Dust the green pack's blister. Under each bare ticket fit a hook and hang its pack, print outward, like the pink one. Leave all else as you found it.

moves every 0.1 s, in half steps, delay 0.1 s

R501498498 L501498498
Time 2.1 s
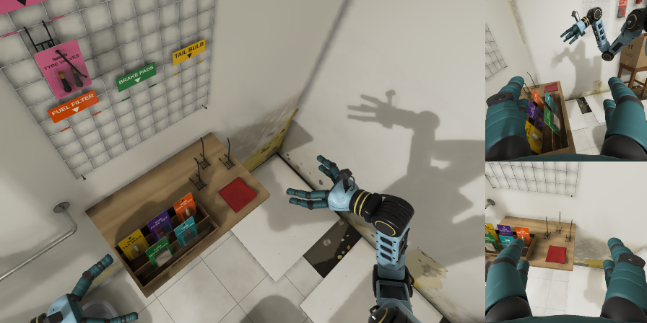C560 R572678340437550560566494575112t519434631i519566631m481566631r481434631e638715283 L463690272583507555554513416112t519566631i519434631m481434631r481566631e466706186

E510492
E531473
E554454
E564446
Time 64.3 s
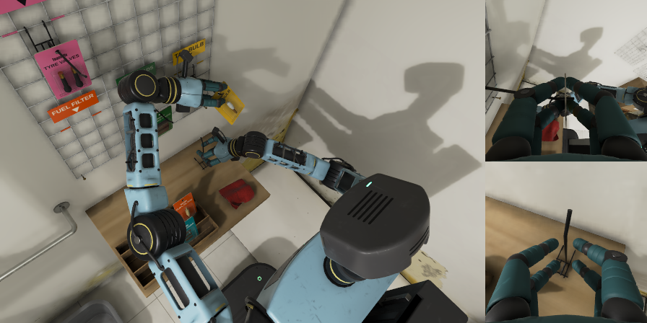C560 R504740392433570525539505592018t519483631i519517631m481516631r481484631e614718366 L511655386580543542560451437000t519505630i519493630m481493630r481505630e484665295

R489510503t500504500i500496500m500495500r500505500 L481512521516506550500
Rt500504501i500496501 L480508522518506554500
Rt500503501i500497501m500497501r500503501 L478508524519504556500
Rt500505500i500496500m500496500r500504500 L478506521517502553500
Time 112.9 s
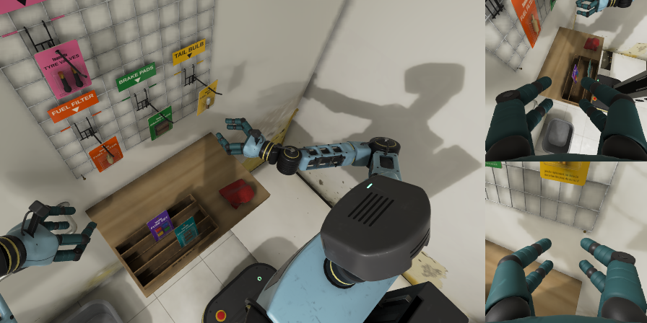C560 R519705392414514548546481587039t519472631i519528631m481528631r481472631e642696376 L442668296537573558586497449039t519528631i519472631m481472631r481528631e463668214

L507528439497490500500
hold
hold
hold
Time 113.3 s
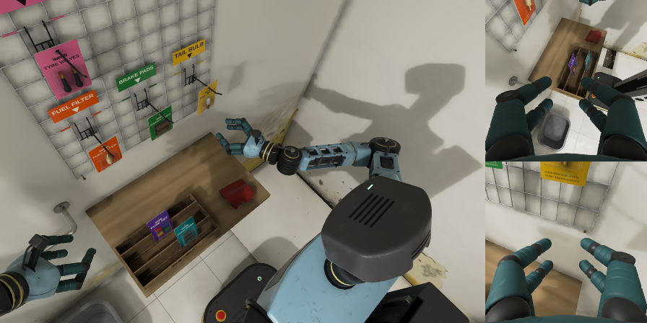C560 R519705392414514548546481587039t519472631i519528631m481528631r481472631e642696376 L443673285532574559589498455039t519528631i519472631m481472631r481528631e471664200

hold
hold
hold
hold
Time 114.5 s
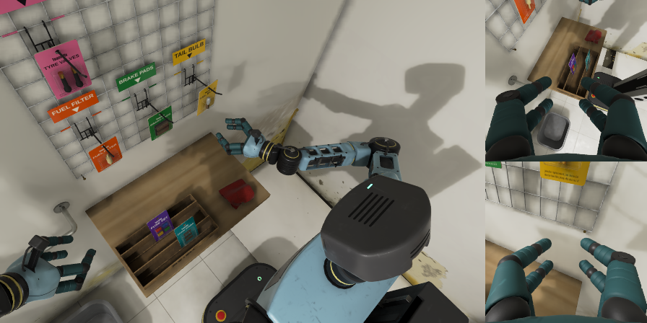C560 R519705392414514549546481587039t519472631i519528631m481528631r481472631e642696376 L443673285532574559589497455039t519528631i519472631m481472631r481528631e471664200

done
